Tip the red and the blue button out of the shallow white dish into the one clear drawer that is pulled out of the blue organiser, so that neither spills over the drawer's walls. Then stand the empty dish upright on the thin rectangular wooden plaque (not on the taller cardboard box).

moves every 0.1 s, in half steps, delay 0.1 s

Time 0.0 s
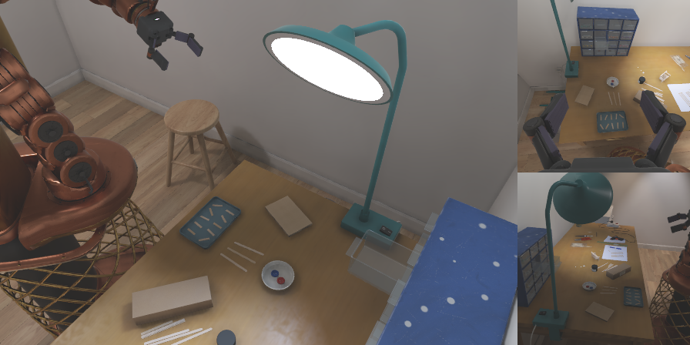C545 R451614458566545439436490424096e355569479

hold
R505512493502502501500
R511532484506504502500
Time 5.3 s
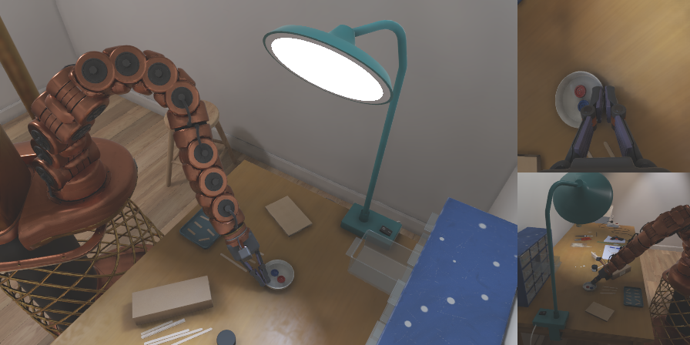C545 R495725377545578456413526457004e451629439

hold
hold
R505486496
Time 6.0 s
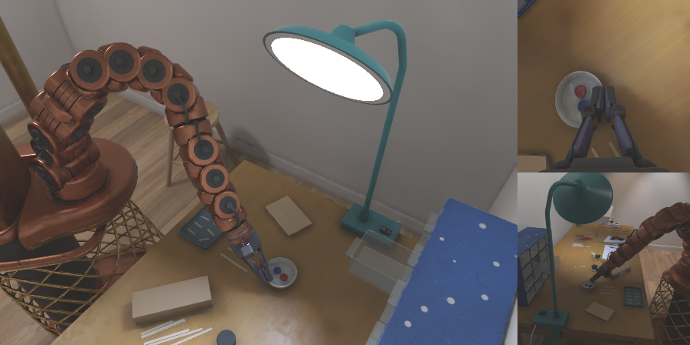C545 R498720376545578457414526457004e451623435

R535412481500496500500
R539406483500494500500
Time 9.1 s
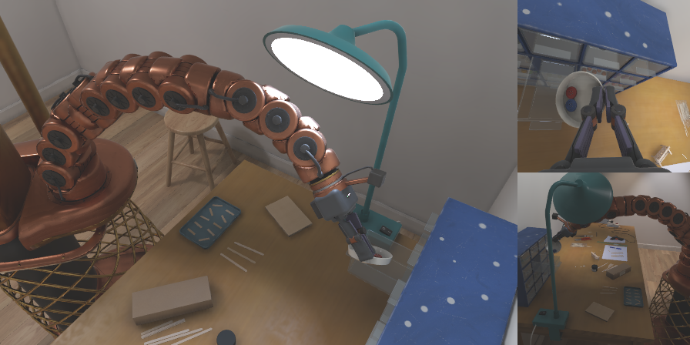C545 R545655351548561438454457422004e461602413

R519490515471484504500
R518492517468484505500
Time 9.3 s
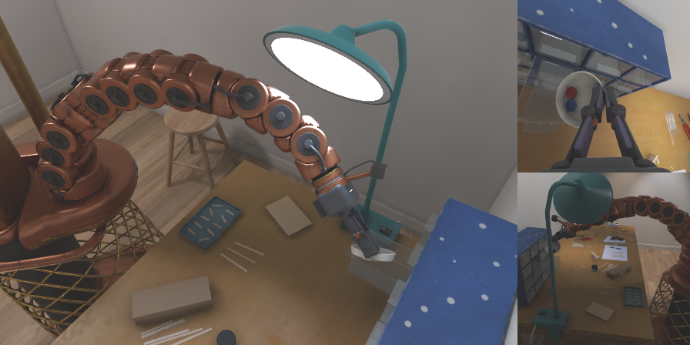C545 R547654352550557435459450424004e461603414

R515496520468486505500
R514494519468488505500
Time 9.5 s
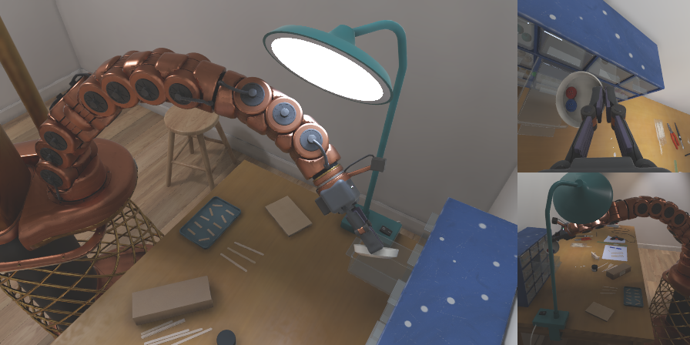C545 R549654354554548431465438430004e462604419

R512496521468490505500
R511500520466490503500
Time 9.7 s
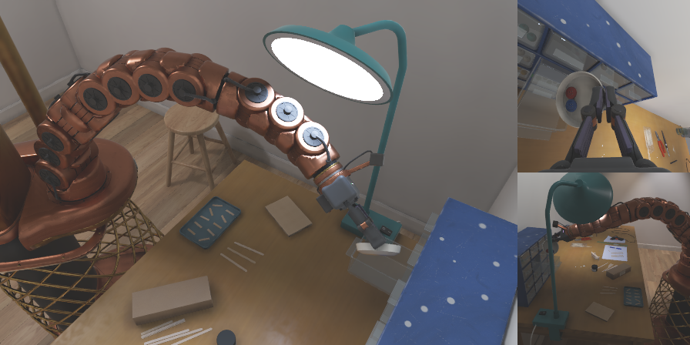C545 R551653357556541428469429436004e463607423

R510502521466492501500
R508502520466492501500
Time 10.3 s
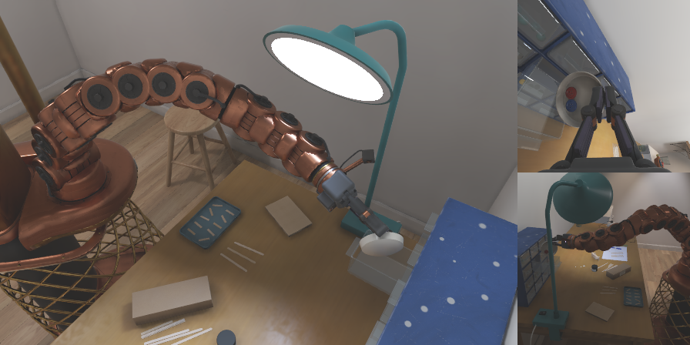C545 R553654362561516422474411462004e464619431

R507508522463500501500
R507508522464500499500
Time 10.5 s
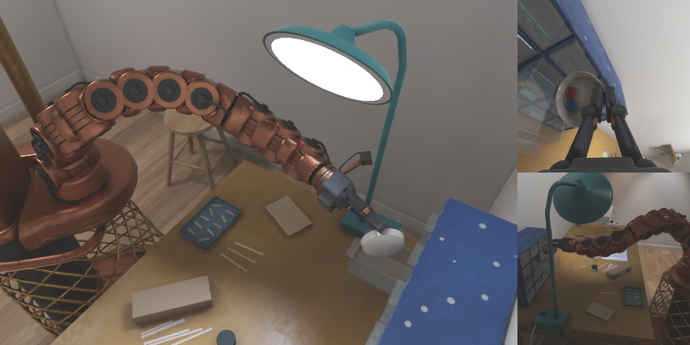C545 R554655366562503421475406477004e465628434

R505506518470500498500
R503504514477502499500
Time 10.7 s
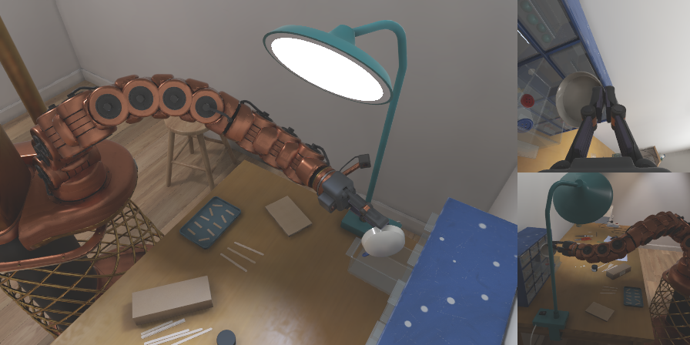C545 R555656368562493422475404489004e465634434

R503506507486502500500
hold
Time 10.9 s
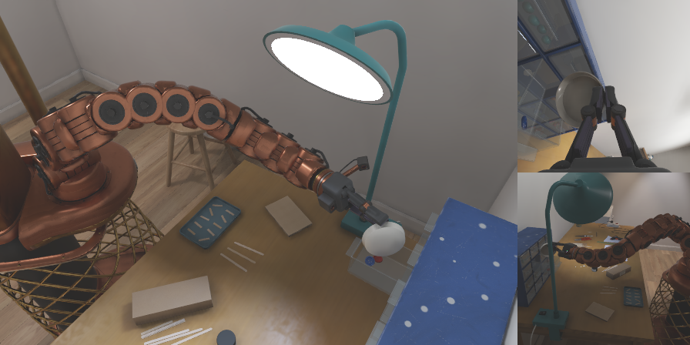C545 R555656369561488422475403496004e466637434

hold
hold
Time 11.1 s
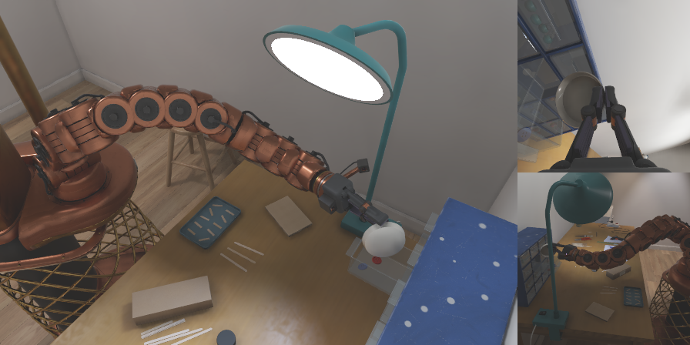C545 R555656369561486422475403497004e466637433

hold
R490490508510500500500
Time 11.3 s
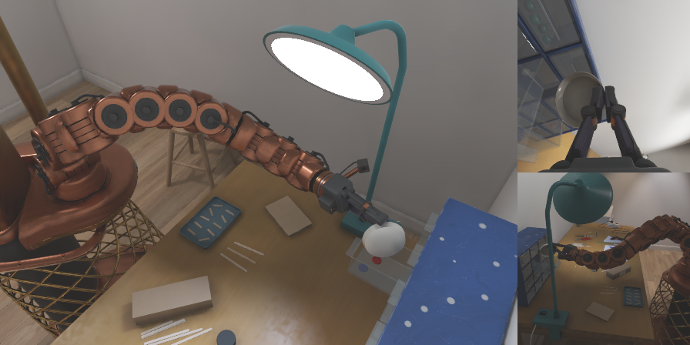C545 R555656369561486422475403497004e466637433

R478484514523500499500
R468482522533502498500
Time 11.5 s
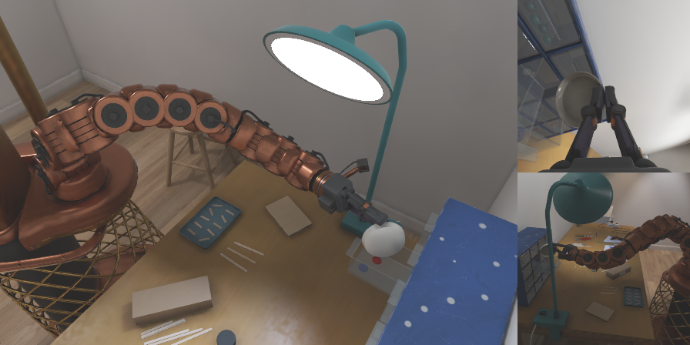C545 R555656370561488422475403495004e465636435

R465490527537502499500
R462494537539504500500
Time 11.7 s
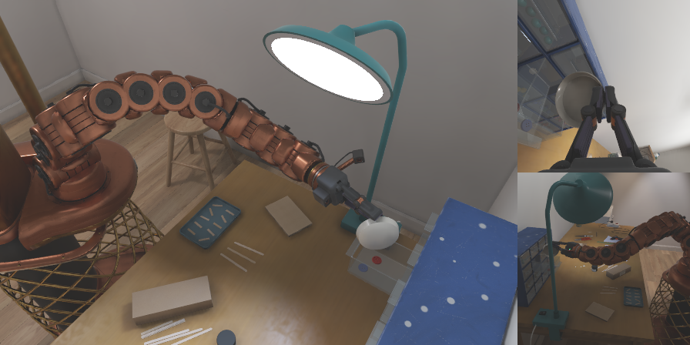C545 R550654372561499421474405481004e461625443

R461500539539504500500
R462510544540504498500
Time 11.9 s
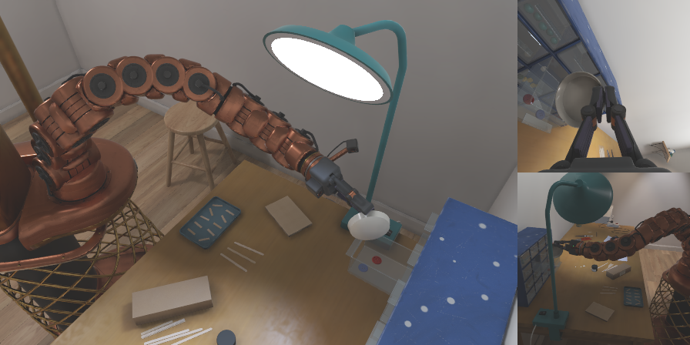C545 R546653376561509421473409469004e458618448

R459516545540504498500
R463526550542502499500
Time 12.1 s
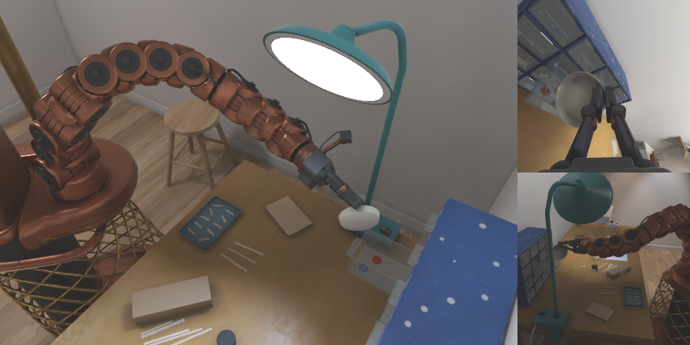C545 R542654381560519423472414457004e455612452

R462530549542502499500
R461536553542502499500
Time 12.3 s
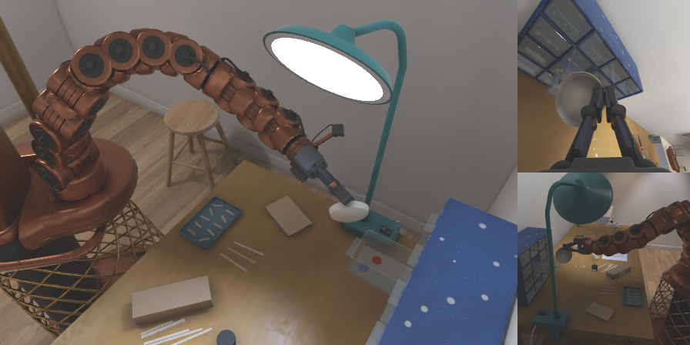C545 R539656385560527425471419448004e453610454

R461542553540504501500
R464550553540502501500
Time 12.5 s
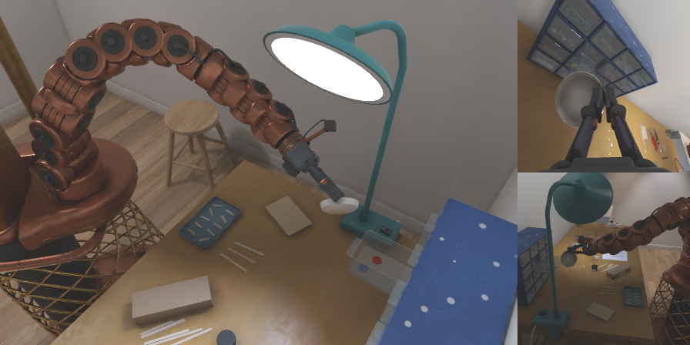C545 R535659390561536429470428437004e450605456

R465550554539502500500
R464554553539502500500
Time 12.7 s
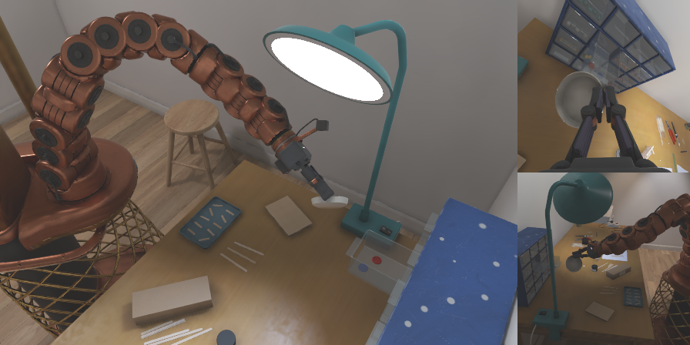C545 R530665397560548436469440426004e446601458

R464560553542502499500
R466564549542502499500
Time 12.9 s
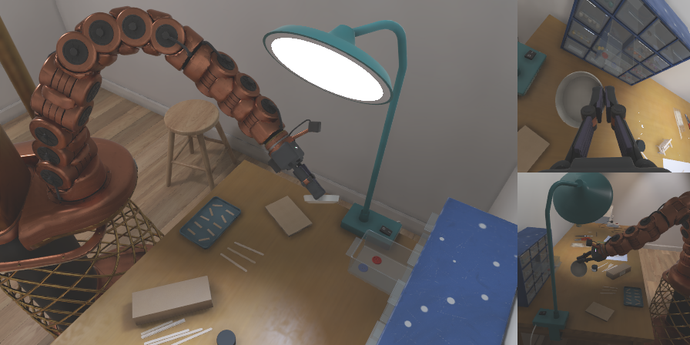C545 R526671402561555443468451419004e444599458

R467568548540502501500
R468568546540500501500
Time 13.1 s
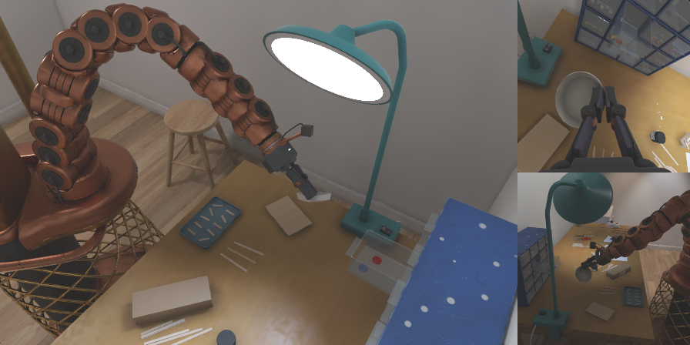C545 R523678407561562451467463413004e443599458

R471568546542500499500
R470570540542500499500
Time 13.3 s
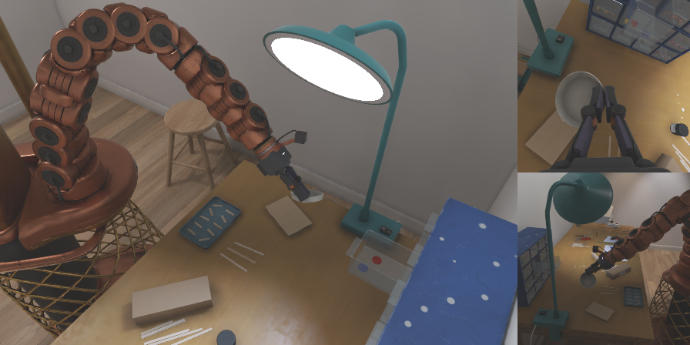C545 R520683411561567457467472410004e442599457

R472570537540500501500
R476568532540500498500
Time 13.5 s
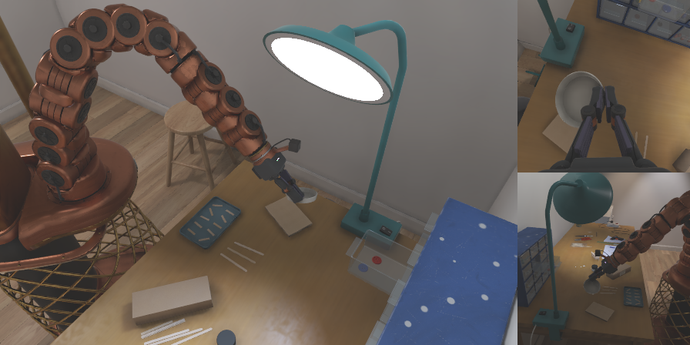C545 R516692416561573469466489407004e442602456

R478570529540500498500
R477572523542500499500
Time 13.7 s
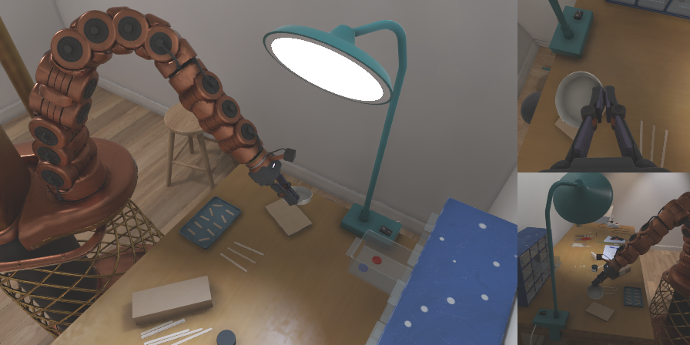C545 R515697419562575476466499406004e442604455

R480568518540500501500
R485560511532500500500
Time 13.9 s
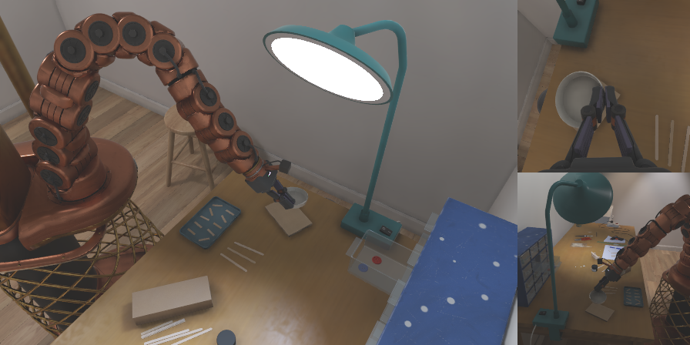C545 R512706422562578489465515408004e445609450

R488548506520500499500
R493526503
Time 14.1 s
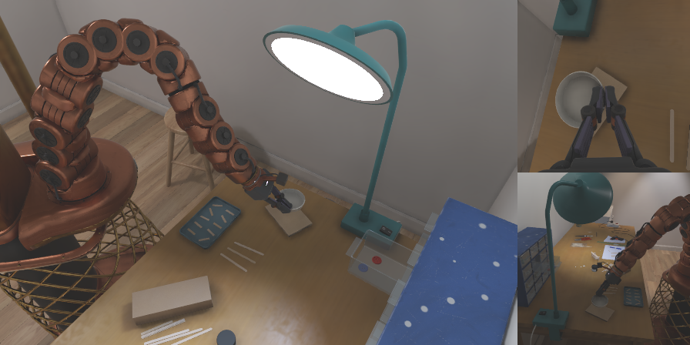C545 R511711423562578497465524410004e447613447

R496510499
hold
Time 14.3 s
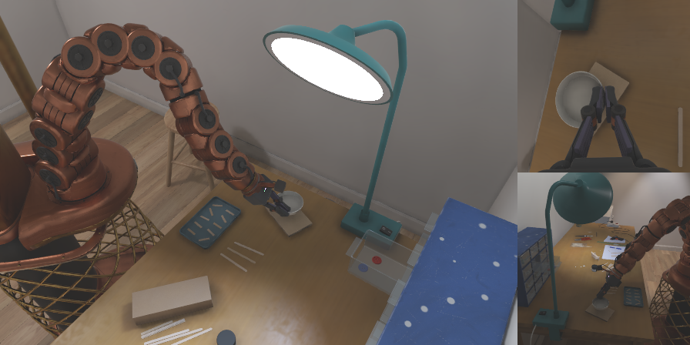C545 R510713423563578498465526410004e447614447

R499502502502500501500
R500500500
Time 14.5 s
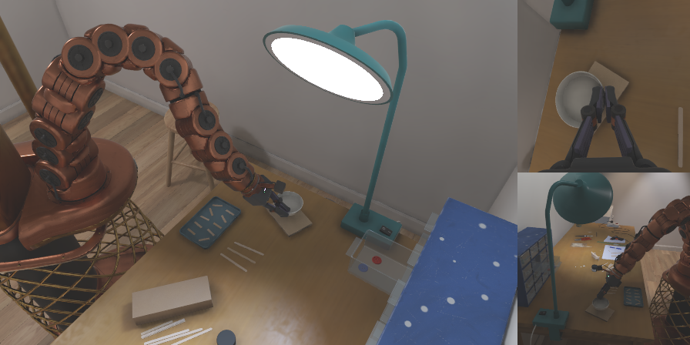C545 R510714423562578499465526410004e447614446

hold
R500500500
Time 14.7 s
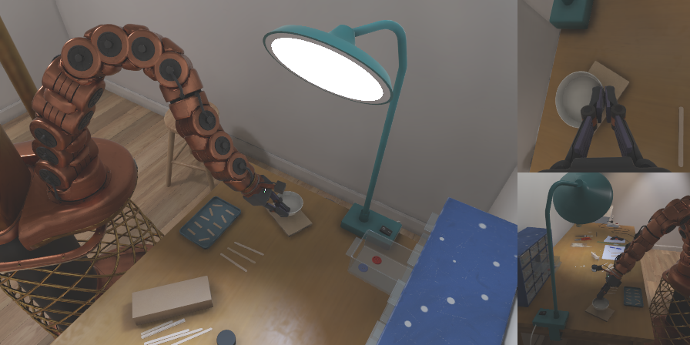C545 R510714423562578499465527410004e447614446

R500512500
R499530497
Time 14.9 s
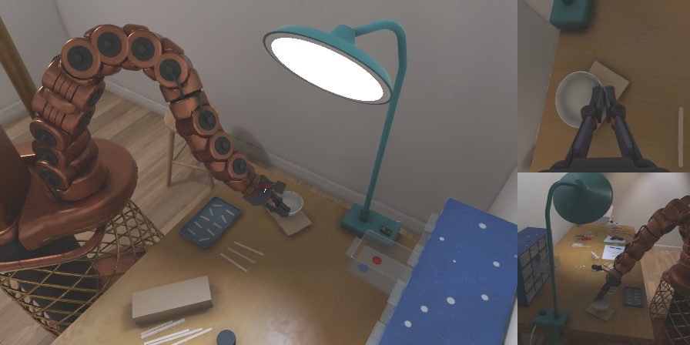C545 R510714423562578499465527410004e447615446

R501540496
R499536497
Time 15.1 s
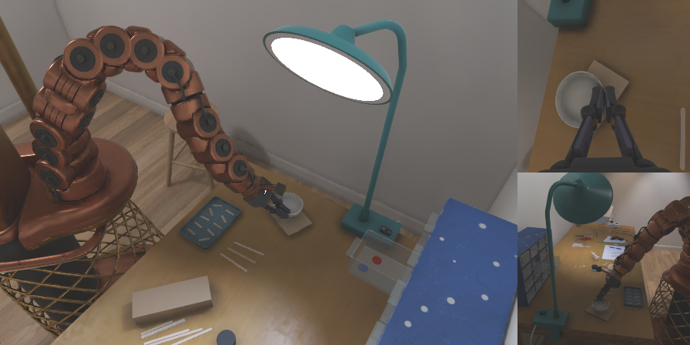C545 R510718423562578499465527410004e449619447

R498526499
R498516499
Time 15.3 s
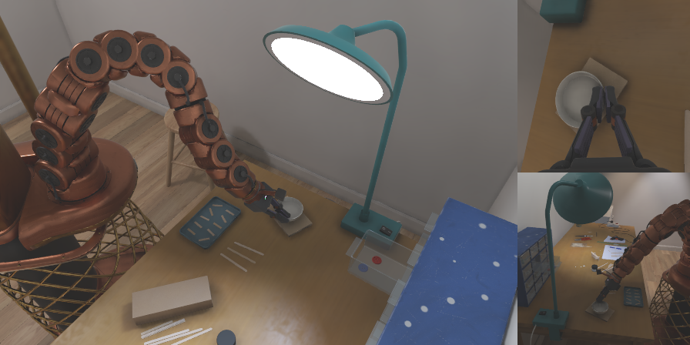C545 R510721422562578499465527410004e450622448

R500508500
R500504500
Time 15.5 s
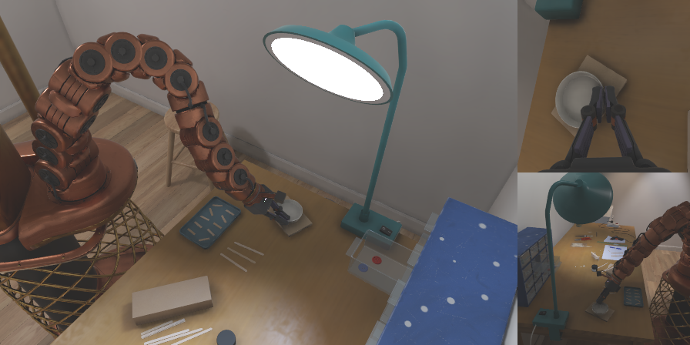C545 R510723422562578499465527410004e450623448

R500500500
hold
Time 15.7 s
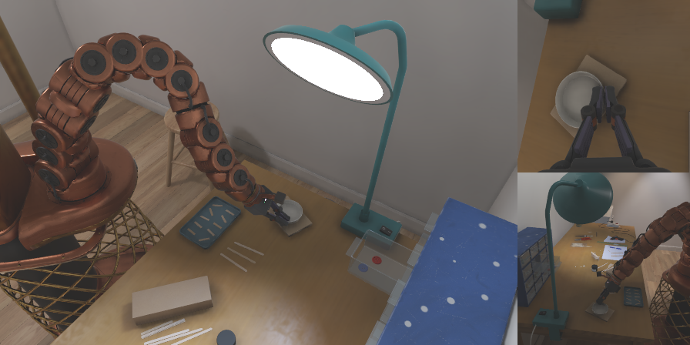C545 R510723422562578499465527410004e450623448

hold
R500500500500500500514
hold
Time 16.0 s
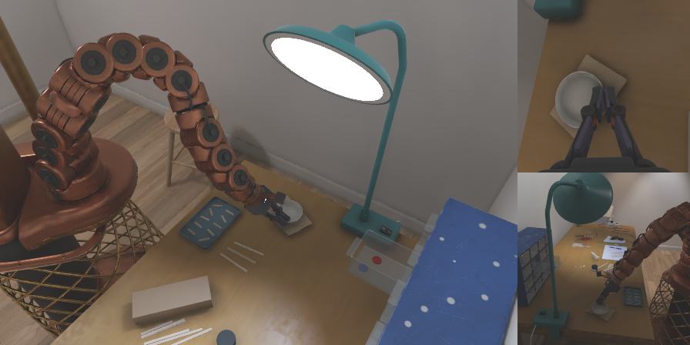C545 R510723422562578499465527410004e450623448

hold
hold
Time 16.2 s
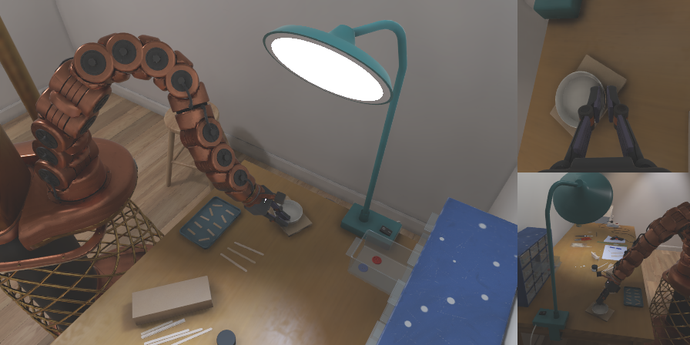C545 R510723422562578499465527410017e450623448

hold
hold
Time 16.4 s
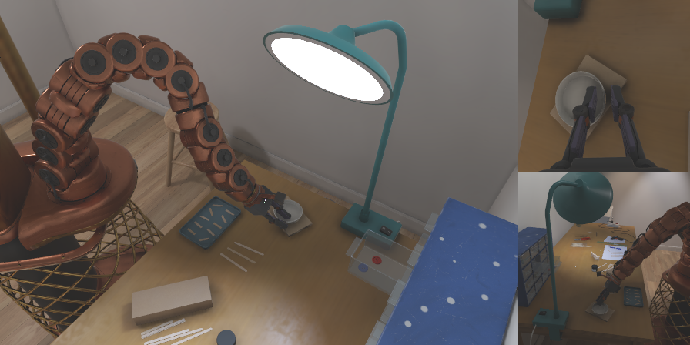C545 R510723422562578499465527410020e450623448

R496492499
R488478499
R480458501500500500540
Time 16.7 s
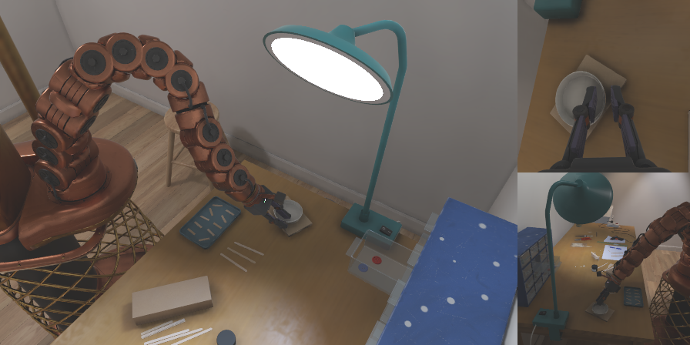C545 R510722422562578499465527410020e450623448

R474440502500500500540
R472422502500500500540e458420483
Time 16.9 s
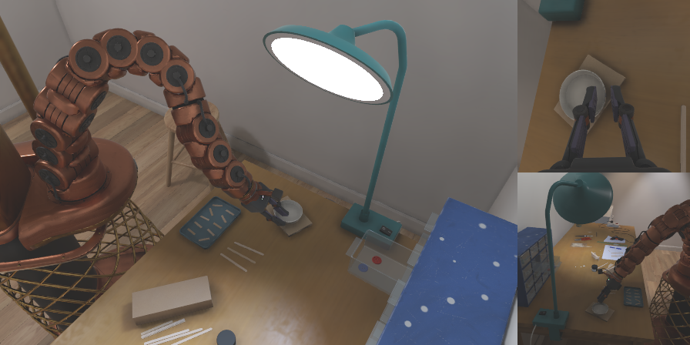C545 R507717422562578499465527410022e445616449

R473408501500498500540
R473412501501500503540
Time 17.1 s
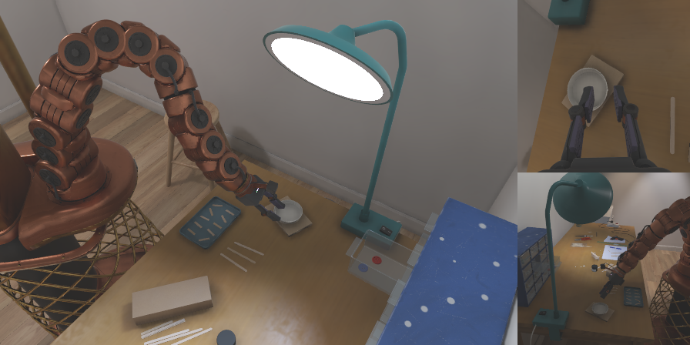C545 R505710422563578499465527410032e443611448

R480426501501500503540
R488452499500500500540
